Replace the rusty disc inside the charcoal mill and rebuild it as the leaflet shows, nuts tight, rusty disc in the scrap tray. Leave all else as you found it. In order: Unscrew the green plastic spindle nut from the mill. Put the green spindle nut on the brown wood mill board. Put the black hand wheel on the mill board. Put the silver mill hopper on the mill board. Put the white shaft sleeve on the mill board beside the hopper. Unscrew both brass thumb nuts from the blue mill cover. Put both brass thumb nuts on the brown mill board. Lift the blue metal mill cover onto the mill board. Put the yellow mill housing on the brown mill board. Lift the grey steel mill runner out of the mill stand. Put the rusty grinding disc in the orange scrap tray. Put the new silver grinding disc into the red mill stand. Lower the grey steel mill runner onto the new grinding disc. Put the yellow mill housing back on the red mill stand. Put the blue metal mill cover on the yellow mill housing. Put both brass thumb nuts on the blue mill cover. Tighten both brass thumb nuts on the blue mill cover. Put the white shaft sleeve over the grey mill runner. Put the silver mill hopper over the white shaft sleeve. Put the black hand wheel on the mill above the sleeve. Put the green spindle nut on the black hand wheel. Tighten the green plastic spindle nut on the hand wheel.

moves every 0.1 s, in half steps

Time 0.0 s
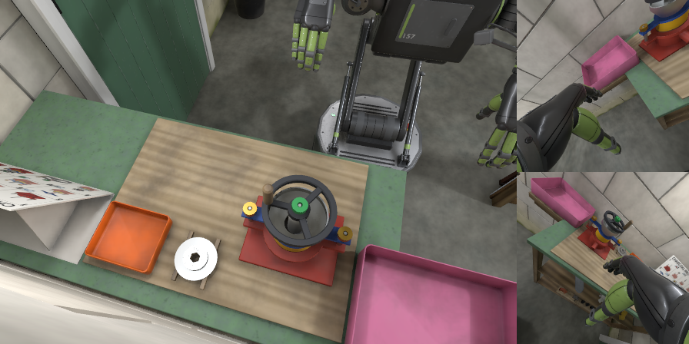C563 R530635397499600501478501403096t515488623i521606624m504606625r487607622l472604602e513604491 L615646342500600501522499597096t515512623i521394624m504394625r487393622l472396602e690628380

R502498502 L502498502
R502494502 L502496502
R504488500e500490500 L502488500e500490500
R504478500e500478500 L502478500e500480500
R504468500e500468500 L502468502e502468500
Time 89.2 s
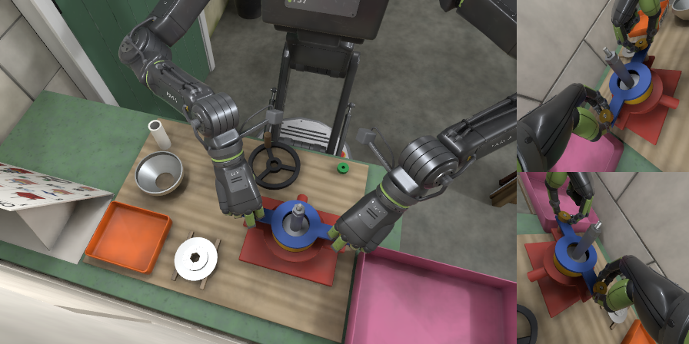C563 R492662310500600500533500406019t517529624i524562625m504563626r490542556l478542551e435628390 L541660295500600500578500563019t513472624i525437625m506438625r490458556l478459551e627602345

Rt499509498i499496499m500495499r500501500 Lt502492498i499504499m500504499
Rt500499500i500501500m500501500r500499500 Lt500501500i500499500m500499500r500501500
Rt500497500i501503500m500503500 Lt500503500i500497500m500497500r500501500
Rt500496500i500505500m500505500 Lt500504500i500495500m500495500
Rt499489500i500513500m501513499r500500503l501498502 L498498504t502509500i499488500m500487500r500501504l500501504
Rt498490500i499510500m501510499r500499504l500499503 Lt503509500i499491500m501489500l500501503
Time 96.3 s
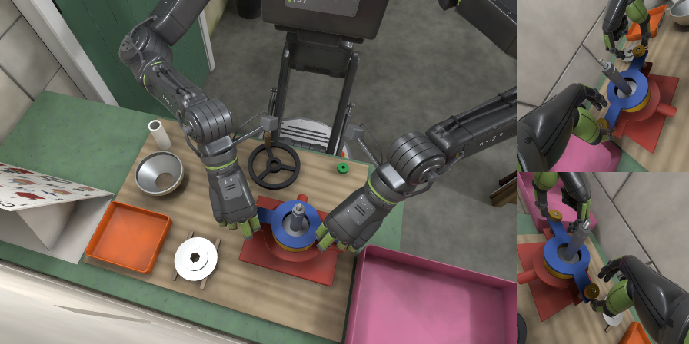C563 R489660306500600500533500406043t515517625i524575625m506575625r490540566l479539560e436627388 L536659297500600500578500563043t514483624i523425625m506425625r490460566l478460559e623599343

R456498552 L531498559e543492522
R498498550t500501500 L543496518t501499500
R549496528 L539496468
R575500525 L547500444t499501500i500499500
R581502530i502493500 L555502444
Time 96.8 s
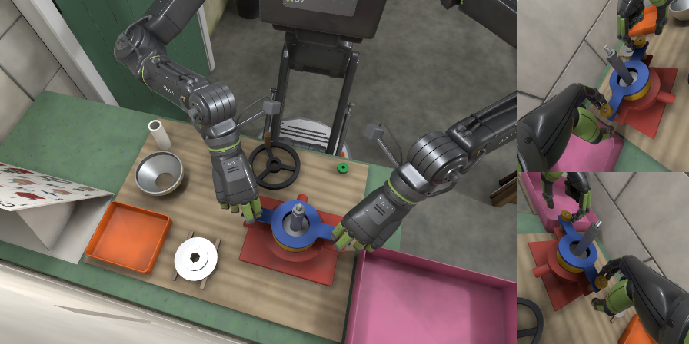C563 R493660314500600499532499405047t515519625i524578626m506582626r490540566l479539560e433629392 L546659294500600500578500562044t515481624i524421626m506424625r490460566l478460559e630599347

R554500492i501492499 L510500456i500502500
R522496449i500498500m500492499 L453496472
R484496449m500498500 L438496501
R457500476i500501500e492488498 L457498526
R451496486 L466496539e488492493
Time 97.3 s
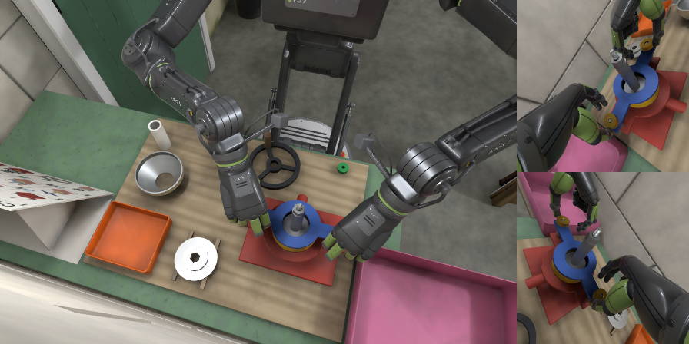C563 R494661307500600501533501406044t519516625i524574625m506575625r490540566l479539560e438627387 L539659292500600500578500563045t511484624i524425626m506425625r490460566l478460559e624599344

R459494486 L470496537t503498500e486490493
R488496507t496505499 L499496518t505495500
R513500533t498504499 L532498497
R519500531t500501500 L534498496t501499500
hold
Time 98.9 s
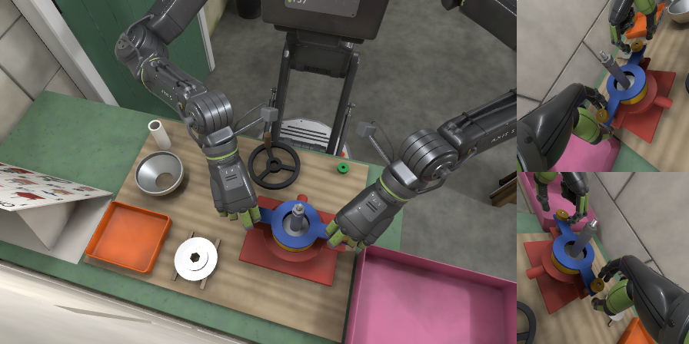C563 R488661311500600500533500405041t515519625i524575625m506575625r490540566l479539560e433627391 L541659299499600500578501563043t515482624i524425626m506423625r490460566l478460559e628598346

R477496521 L509496528
R539498518 L525498471
R573500525i500498500 L547500442m500504500
R579500530i501493500 L557500444
R554500492i500493500 L510500458e477498485
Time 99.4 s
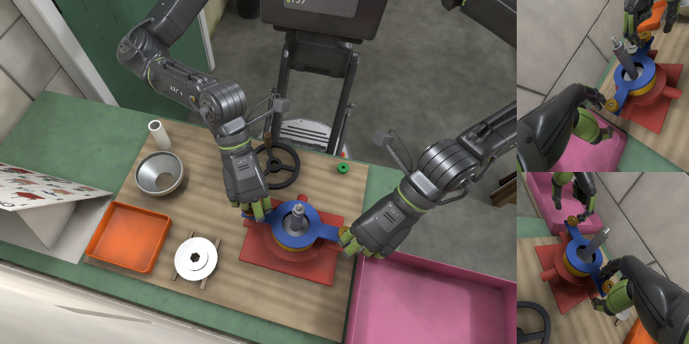C563 R498660315500600500533500405042t515519625i524575626m506577626r490540566l479539560e434629391 L549659292500600500578500563042t515482624i524424626m506426625r490460566l478460559e631599348

R518498449i500499500m500494499 L453496472i499504500m500499500
R480498449m500499500 L438496499i500501500m500499500
R457500476 L457498526
R452498488 L468498537
R452496488 L470496541
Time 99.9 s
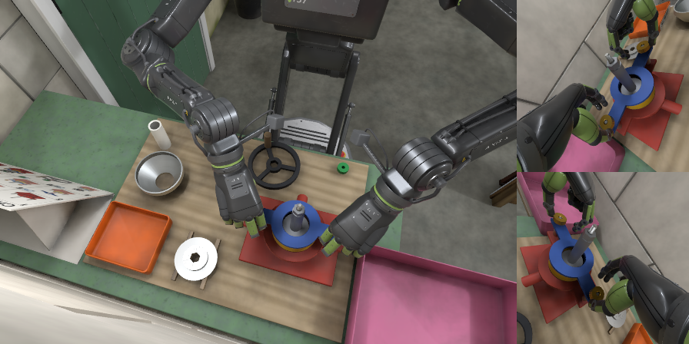C563 R492660306500600501533501406046t518514625i524575626m506575626r490540566l479539560e437628387 L538659295500600500578500563045t512485624i524425626m507425625r490460566l478460559e624598343

R449496516t494505499e467492525 L496496554t504496501
R454498550 L529498559t503497500
R498498548t500501500 L543496518t501499500
R549496528 L541496468
R575500525 L549500442e508498502
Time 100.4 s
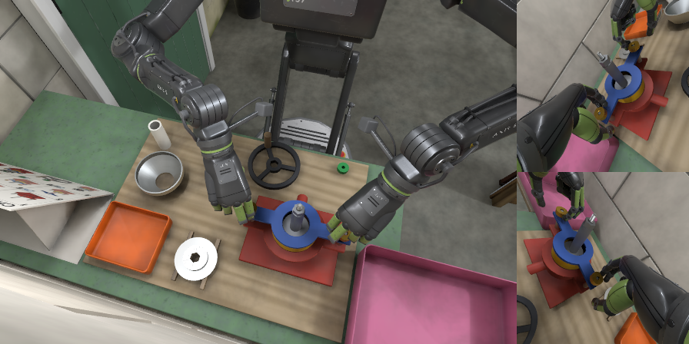C563 R490660313500600499532499405045t515519624i523582626m506575626r490540566l479539560e431628393 L543659298500600500578501562044t516481624i524425626m507420626r490460566l478460559e630598347

R579502530 L553502442m498505499e508498502
R552500492i501493499m501496499 L510500456e477500487
R518498447i500498500m500494499 L455496472
R482496449i499500500m500499500 L440494499
R459498476i500501500 L457498526
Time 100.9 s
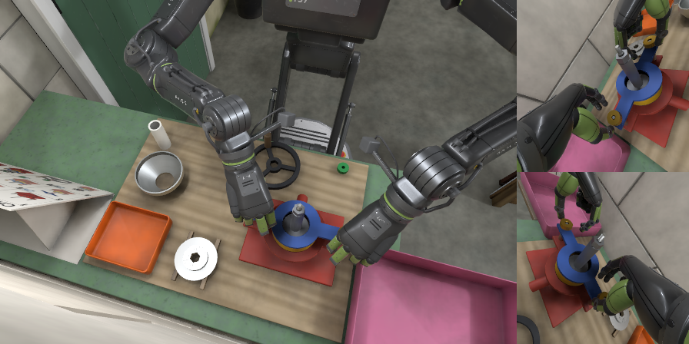C563 R496661307500600501533501406042t517518625i523574625m506575626r490540566l479539560e439627386 L541659290500600500578500563042t515482624i524425626m506425625r490460566l478460559e624598344

R453496486i500501500m500501500 L466498539
R454496488 L470496543
R451496518t497506499 L496496554
R456500552 L531498559e545492524
R500498548t500501500 L543498518
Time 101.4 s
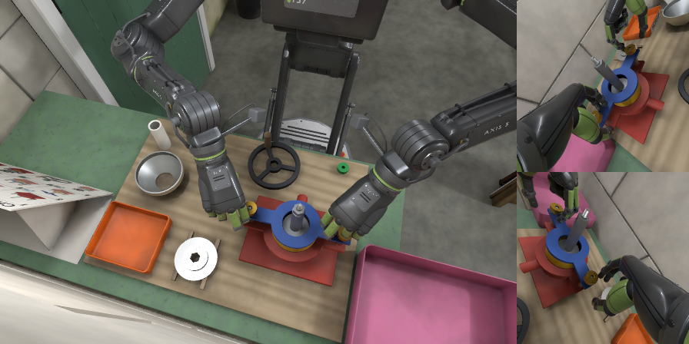C563 R484661312500600500532500405041t514520624i524575625m506575625r490540566l479539560e431627393 L540659303500600500578500563042t515482624i524425626m506425625r490460566l478460559e628597346

R549496528 L539496468
R573500525t501499500 L549498440m500501500
R575504527i501493500 L555502442m499505499
R548502490i500494499m500495499e531496471 L510502456
R516496447i500499500m500495499e536484462 L453498472i499504499
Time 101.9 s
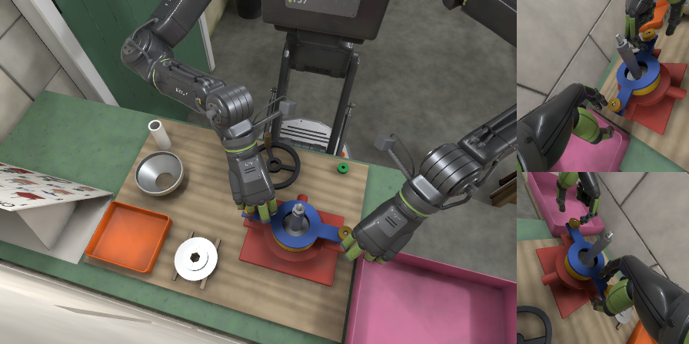C563 R499660312500600500533500405041t515519624i524574625m506576625r490540566l479539560e436629389 L546659290499600500578501563042t515482624i524425626m506425625r490460566l478460559e630598347

R482496449m500499500 L438496499
R459498476 L457498526m500499500
R453496486 L466496539i500499500
R454496488t496503500 L470496543
R453496518t497506500 L498496554t504496500e512490507
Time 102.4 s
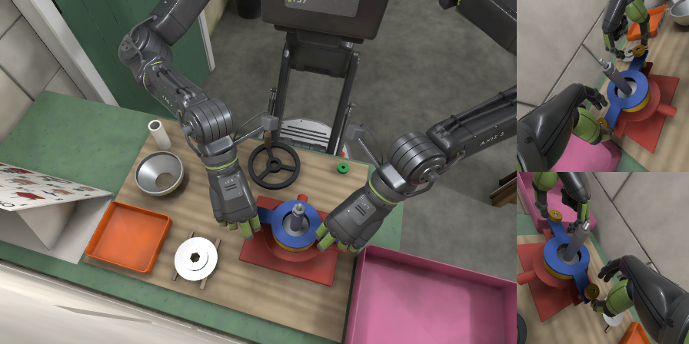C563 R489660306500600500533500406043t515517624i524575626m506575625r490540566l479539560e436627388 L536659297500600500578500563043t515483624i524425625m506424625r490460566l478460559e623597343

R454498550 L531498557
R498498548t500501500 L543498518t500499500
R551498528 L539496468
R573500525t501499500 L549500442m500502500
R573504529 L553502444
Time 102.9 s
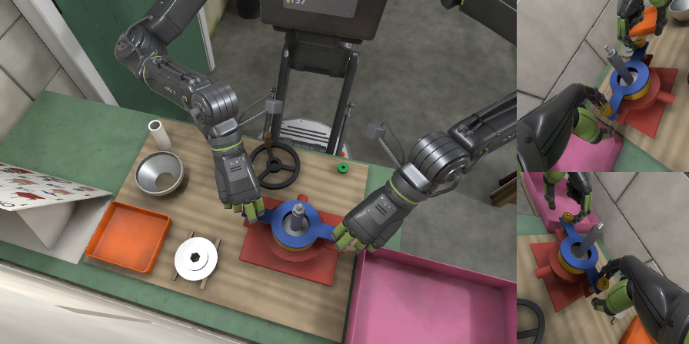C563 R494660315500600499532499405045t515519624i524577626m506581626r490540566l479539560e433629391 L546659294499600500578501562045t515481624i525420625m507424626r490460566l478460559e630597347

R548502490i500495499 L508500456
R516498447i500499500m500495499 L451496472i499504500
R482496449m500499500 L440496499
R457498474i500501500e494486500 L459498526e478490489
R453498486 L468498539
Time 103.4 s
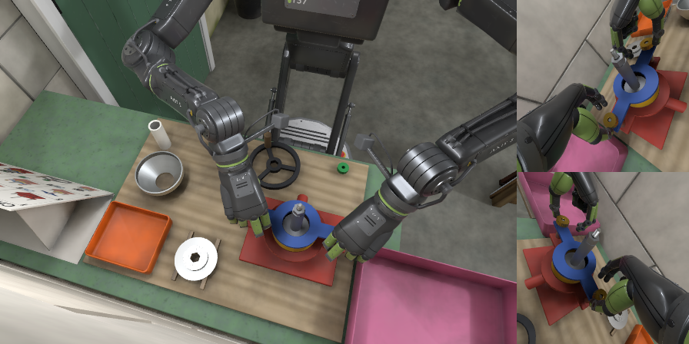C563 R494660307500600501533501406046t518514625i524575625m506575626r490540566l479539560e438627387 L539659292500600500578500563043t512484624i524425625m507425626r490460566l478460559e624597344

R459496486t496503500 L468496537
R488498507t497506499 L499498516t503497500
R515498533 L534498498t501498500
R519498531t500501500 L536498496
hold
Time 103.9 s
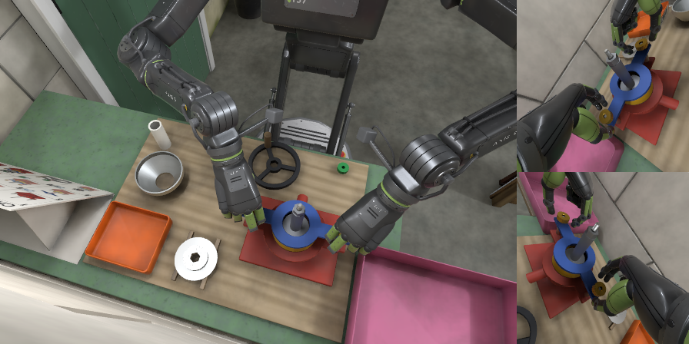C563 R493660310500600500533500405041t515519624i524575625m506575626r490540566l479539560e435628389 L542659295499600500578501563041t515481624i524425625m507425626r490460566l478460559e626596345

hold
hold
hold
R500498504
Rt500505500i500495500m500494500 Lt500495500i500505500m500506500
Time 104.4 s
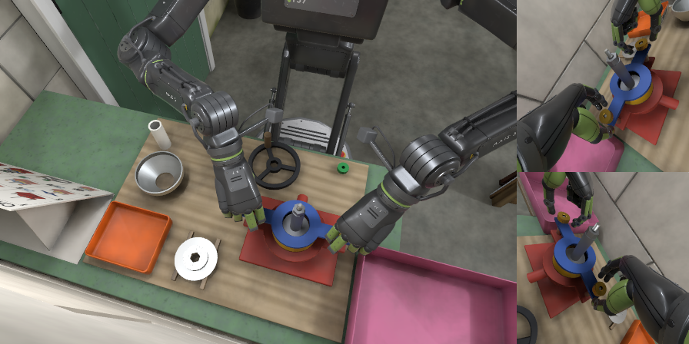C563 R493660310500600500533500406041t515519625i524575625m506575626r490540566l479539560e435628389 L541659295500600500578500563041t515481624i524426625m507425626r490460566l478460559e626597345

hold
Rt500505500i500495500m500494500 L500496502500498500500t500495500i500505500m500506500
Rt500505500i500495500m500494500 Lt499495500i500505500m500506500
Rt500505500i500495500m500494500 Li500505500m500506500
Rt500505500i500495500m500494500 Lt500495500i500505500m500506500
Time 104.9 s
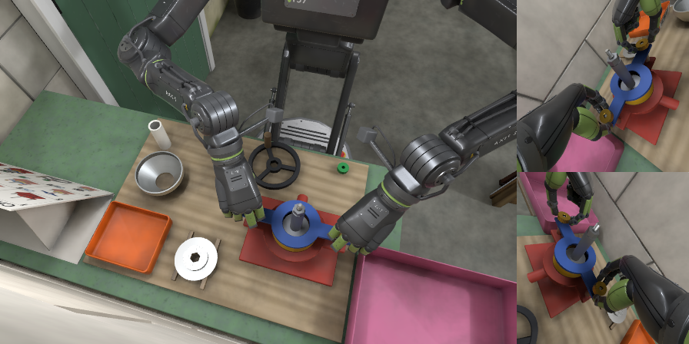C563 R493660310500600500533500406025t515526625i524566625m506565626r490540566l479539560e435628389 L541659295500600500577500563024t515474625i524434625m507435626r490460566l478460559e626596345

Rt500502500i500495500m500499500 Lt500495500i500505500m500506500
Rt500500499i500495500 Lt500499500i500501500m500502499
Ri500495500m500500499 Lt501493498i500502499m500503498r500500499
R500498502t501507498i499499499m500495498r500500499l500500499 Lt501488496i499505498m499505497r500500497l501500498
Rt501513498i499498499m500493498r500500497l500500498 Lt501484496i499507498m499507497
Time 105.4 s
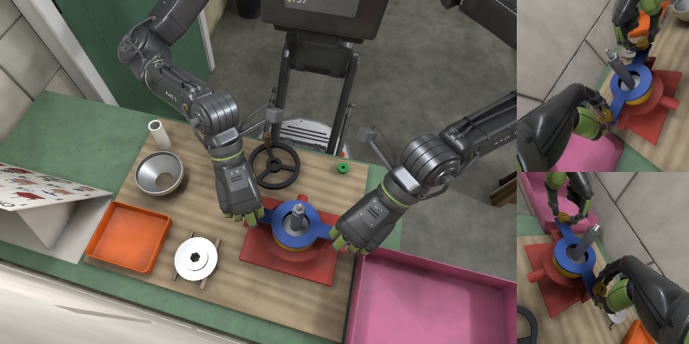C563 R493661310500600500533500406022t515526624i524563625m506564625r490540566l479539559e435628389 L541659295500600500577500563021t515472624i524435625m506437625r491460564l479460558e626596345

Rt501510499i499499499m500495499l501500497 Lt501486496r500500497l501499497
R500496502500492500500t500510498i499497499r500500497 L500498504500492500500i499508498m500507497r500500497
R500496502500476500500t500511498i499496499m500494498r500500497l501501497 L500498502500478500500l500500498
R500496502500460500500t500511497r500500497 L500496502500462500500r499500497l500500498
R498496502498446500500r500500497l500500498 L498496502498446500500
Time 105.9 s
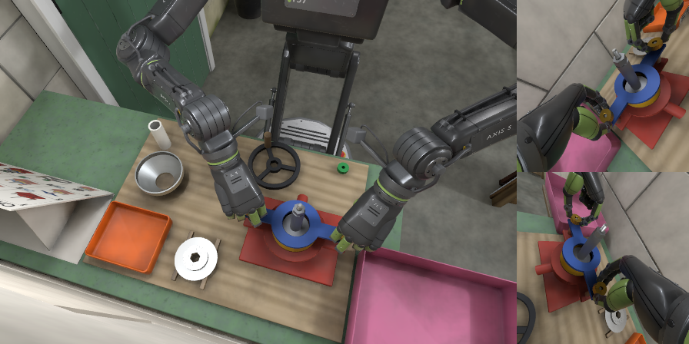C563 R493660310500600501552501415021t515528625i523563625m507564626r490540561l479540555e435627389 L542659295500600500563500578020t515471624i524435625m506437625r490460560l479460555e626596345

R498496502498438500500t501512497i500495499m499493498r500500497l500500498 L498496502498438500500r500499497l500499498e473496487
R500494502498436500500t501514496i500494498m499492497l500500498 L498494502500434500500
R500494502500440500500t501515496r500501497l500501498 L500492502500440500500
R500492502500452500500t500515496i499494498m500492496l500501498 L500494502498452500500m500506498r500499498l500499498
R500492502498468500500 L500494502498468500500e470496489
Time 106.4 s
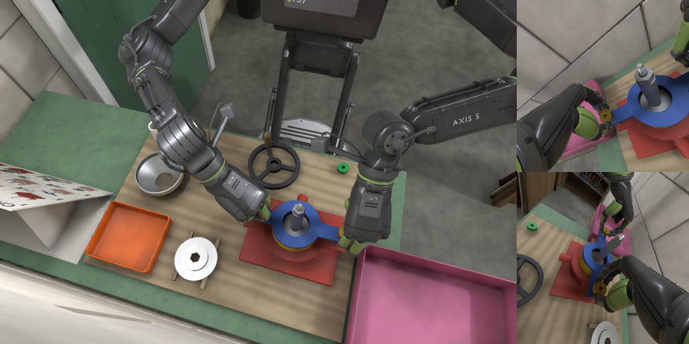C563 R493660310500600500587500452020t516528624i524563625m506564626r490541557l479541552e438624386 L541658295500600499516501599020t515472624i524436625m506438625r490458557l478458552e619596341

R500494502498486500500r499501499l500501499 L498494502500484500500
Lt502486496r499499499l500500499
R500498502500500500500
Rr500502499
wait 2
R500484502 L500484502
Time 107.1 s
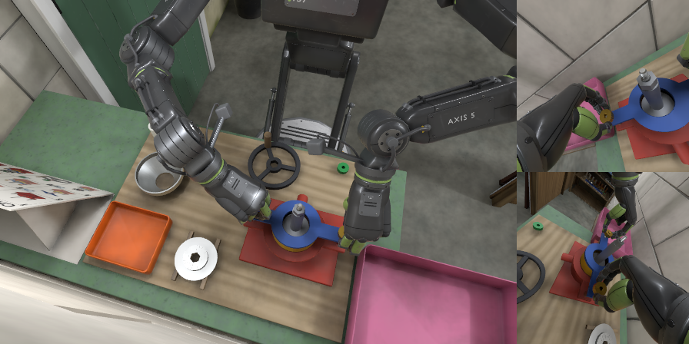C563 R493659310500600500589500455020t516528624i524563625m506564625r490543556l478541551e438624385 L541658295500600500512500599020t515472624i524436625m506438625r490458556l478458551e617595341

R500470504 L500470504
R493456512 L504458510
R487456523500502500500 L511456523500502498500
R474468543500512500500 L518466543500512500500
R461486562500520500500 L525484561500524500500
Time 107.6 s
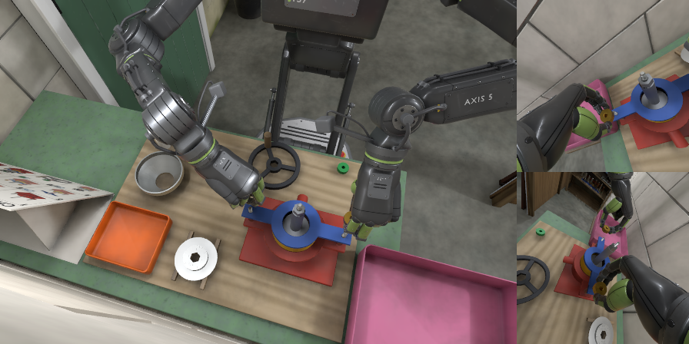C563 R488650316500600500586500449020t515528624i524563625m506564625r490543556l478541551e433621388 L544649301500600499518501598020t515472624i524436625m506438625r490458556l478458551e622591343

R450496580502526500500e431504573 L535494580500532500500e565496535
R444498590502528500500 L540498594500536500500e570498543
R442502596502530500500 L542506598502536500500e574506549
R442508594500530500500 L540512592502536498500
R444526586500532500500 L535528580502536498500
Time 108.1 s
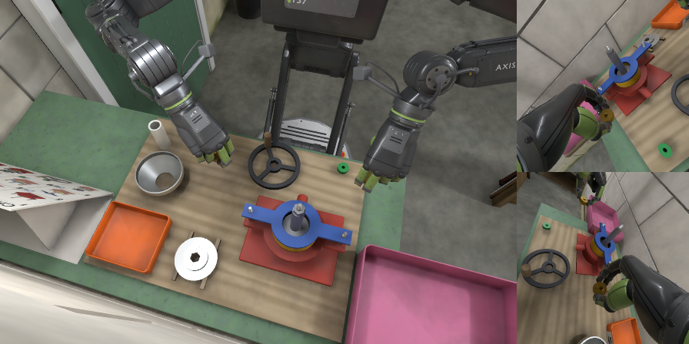C563 R473652339500600499569500428020t515528624i524563625m506564625r490543556l478541551e415622413 L554651325500600499549501587020t515472624i524436625m506438625r490458556l478458551e641592355

R451544574502532498500 L527542567502534500500
R463570556502526498500 L522568553502528500500
R474588541502520500500 L518588541500522500500
R485598523502516500500 L511598525502516500500e506534506
R494598510500512500500 L504596510502514502500e492532496
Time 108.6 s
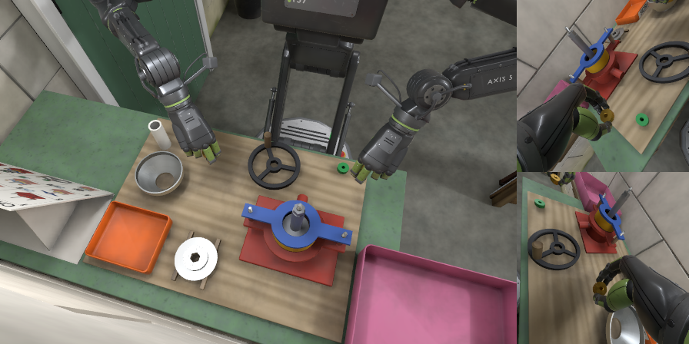C563 R466673351500600500553500415020t515528624i524563625m506564625r490543556l478541551e409624433 L559672335500600500567500574020t515472624i524436625m506438625r490458556l478458551e648601362

R498586502500510502500 L502582502500512502500e490530494
R500566500500508502500 L502564504500510500500
R502546502 L502544502
R502530504498502500500 L500530502
R500524504 L500522502
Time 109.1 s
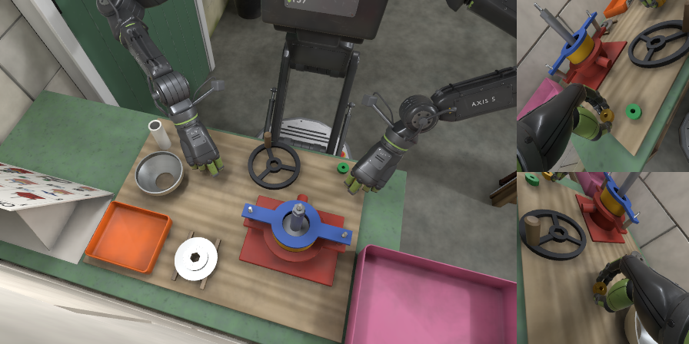C563 R466688351500600500549500413020t515528624i524563625m506564625r490543556l478541551e412631435 L559687335500600500571500570020t515472624i524436625m506438625r490458556l478458551e646608360

R500520502 L500520502
R500512500
L500502502
hold
Li498508497r500499500
hold
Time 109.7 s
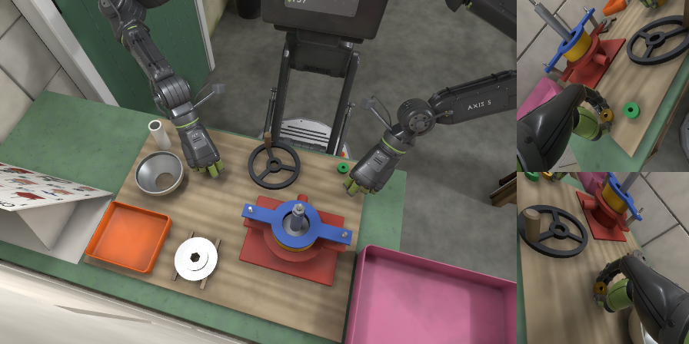C563 R466691351500600500549500413020t515528624i524563625m506564625r490543556l478541551e412632435 L559690335500600500571500571020t515472624i524436625m506438625r490457556l478458551e645609360

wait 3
L500498500
hold
L500498500
hold
hold
Rt499515496
hold
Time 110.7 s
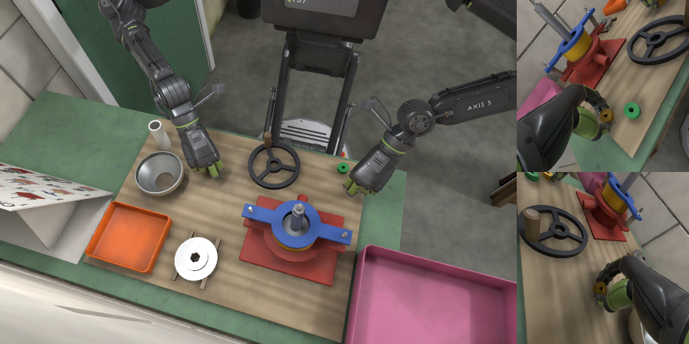C563 R466691351500600500549500413020t515528624i524563625m506564625r490543556l478541551e412632435 L559690335500600500571500571020t515472624i523436625m506438625r490457556l478458551e645609360

L500500502
L500502502m500504499
R500498502 L500498502
hold
hold
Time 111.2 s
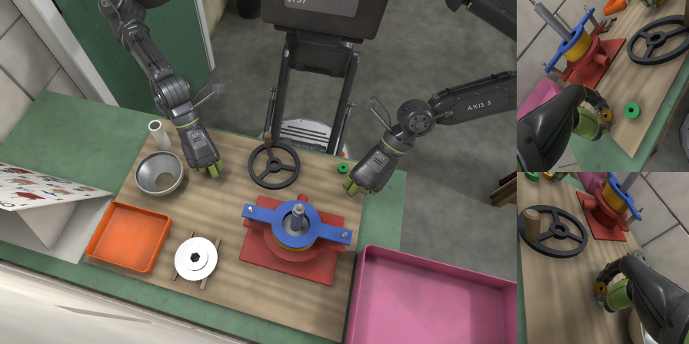C563 R466691351500600500549500413020t515528624i524563625m506564625r490543556l478541551e412632435 L559690335500600500571500571020t515472624i523436625m507438625r490457556l478458551e645609360

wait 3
Rt500514496i499495499 Lt502487497i499508498
Rt500507499i500498500m500496499 Lt501494499i500504499m500502499
Rt500499500i500501500m500501500 Lt500501500i500499500m500499500
Rt500498500i500502500m500502500 Lt500502500i500498500m500497500
Rt500496500i500504500m500504500 Lt500504500i499496500m500495500
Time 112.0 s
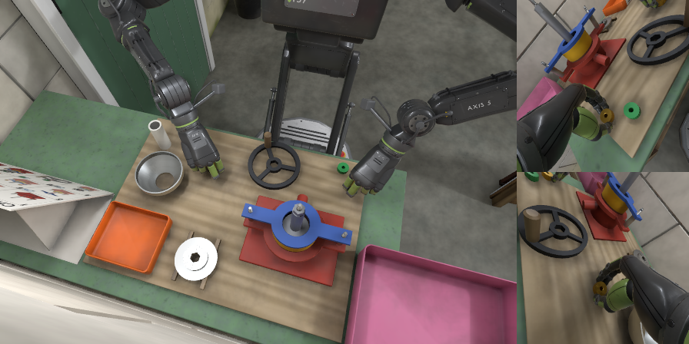C563 R466691351500600500549500413024t515526625i524564625m506566626r490543556l478541551e412632435 L559690335500600500571500571023t515474624i524434625m507437625r490457556l478458551e645609360

Rt500489500i500512500m500512500r500498502l500499502 Lt500511500i500488500m500485500r500502502l500501502
R500496502i500512500r500499504l501497503 L502494500r500501504l500501503
R502476502t500493500r500497504l500498505 L502478502t500507500i500493500m500491500r500502507l501502506
R502452502r500499505 L500454502500498500500i500498500l501501504
R502424502500506498500r500500504l500500502 L500426502500494502500r500500504l500500502
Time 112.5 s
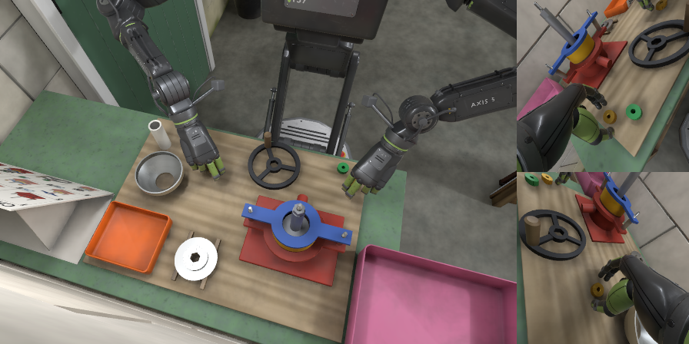C563 R466686351500600500549500413046t515516625i524577625m506578626r490540561l478539556e411630435 L559685335500600500570500571046t515484624i523423625m507423625r490459562l478460556e646607361

R502402502500514496500r500500504l501500502 L502404500500490502500r500500502l500500502
R504390498500518496500r500500502 L500394494502488502500r500500502
R508392490502520496500r500500502l501500502 L493394484502486504500
R519406473502524496500r500500502l500500502 L484408463504482504500r500500502l501500501
R530426455500528494500 L475428441506478506500r500501501
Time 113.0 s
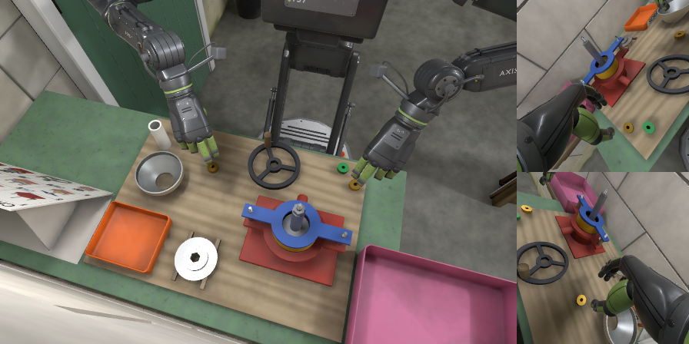C563 R468659348504600500532499405047t515516625i524577625m506578626r490541565l479539559e410624429 L557659331496600501561501579046t515484624i523423625m507423625r490459565l478460558e648598362

R537450444500532494500 L464452420506472508500e454470456
R541468438502536492500 L458474408504468508500l500501501e440476447
R547484426500536492500 L456488402504470506500
R556492416500538492500 L456496406504472508500
R560496413500538492500 L462498418502474508500
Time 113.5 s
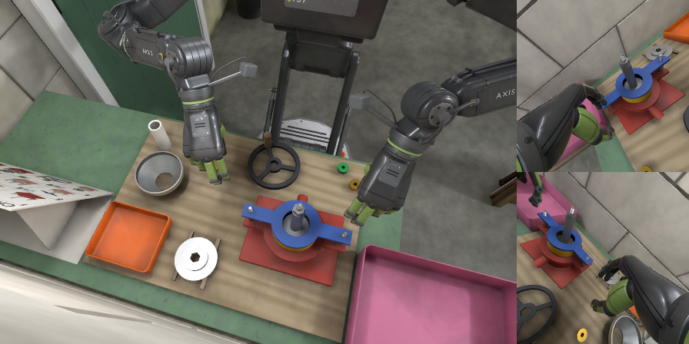C563 R480652329511599499500499400047t515516625i524577625m506578626r490540566l478539559e422629405 L546652307488599505538500593046t515484624i523423625m507423625r490460566l478461559e634594349

R560496415500536494500 L471500435502478506500
R551498428500534494500 L482508457500486504500
R539500444498528496500 L489514477e480504489
R524508465498516498500e533496467 L494510494
R513514481498506500500e517498485
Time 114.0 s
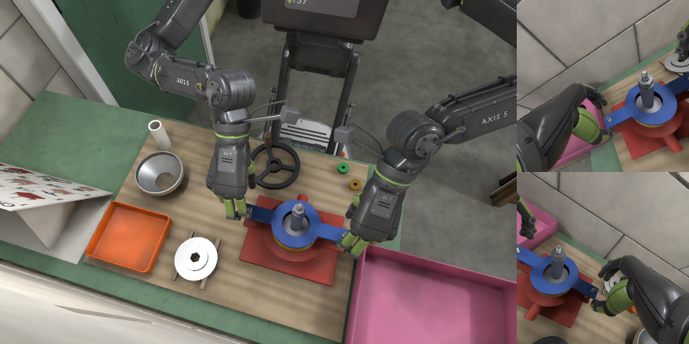C563 R492653311515599496473500404047t515516625i524577625m506578626r490540566l478539559e438630387 L541655295485599504528500596046t515484624i523423625m507423625r490460566l478461559e626595345

R504510494e508504496 L498498504500500500500
hold
L500498502
hold
hold
R500498502
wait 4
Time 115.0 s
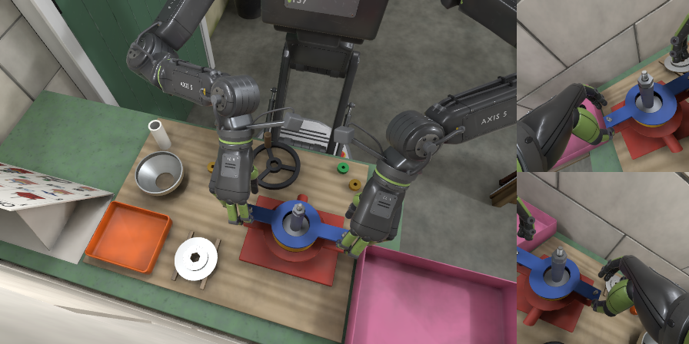C563 R493654310515599495473500404047t515516625i524577625m506578626r490540566l478539559e439630387 L541654296485599504528500596046t515484624i523423625m507423625r490460566l478461559e626595345

L498496504
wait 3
R498514502500502498500t501504500i499498500m500498500 L500510502t500497500i500501500m500502500
R496530504t501509499i499496500m500496499r500500498l501500499 L502524500500498500500t501492499i500503500m500504499r500499499l501500499
R496542504500502500500t500504499i500498500m500498499r500499500l501500500 L502536500t500497500i500501500m500501500r500499500l501500500
R498542502500502500500t500508499i500496500m500495499r500500498l500501499 L500536502t500493499i500504500m500504499r500500499l500500499
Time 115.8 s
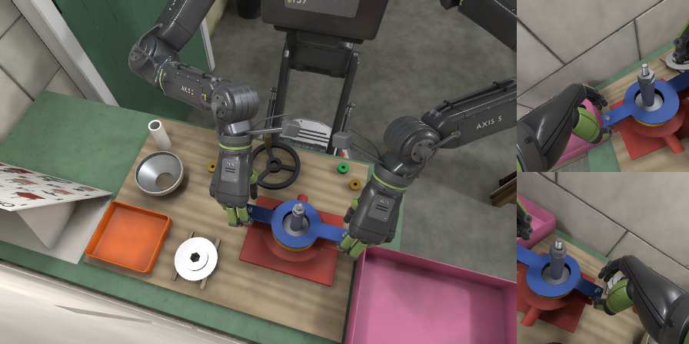C563 R492660310515599495472500404038t515522624i523574625m506575625r490540565l479539559e439633389 L541659295485599504527500596039t515479624i523425625m507425625r490460565l479461559e626598345

R500536502t500497500i500501500m500500501r500500501l500500501 L500530502t500502500i500501500m500500501r500500501l500500501
R500524502i500501500m500500501 L500518502
R500510502 L500508502
Lt500502501
R500498504
hold
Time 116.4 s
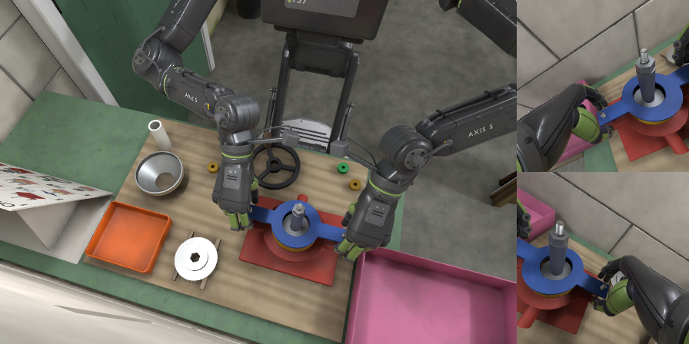C563 R493666310515599495471500404040t515519624i524575625m506574626r490540566l479539560e440636390 L541664295485599504527500596041t515481624i523426625m507425626r490460566l479461560e625600344

hold
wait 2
Rt500504501i500495500m500494500 Lt500494499i500504500m500506499
hold
Rt500505500i500495500m500494500 Lt500494500i500504501m500506500
Rt500506500i500495500m500494500 Li500504500m500505500
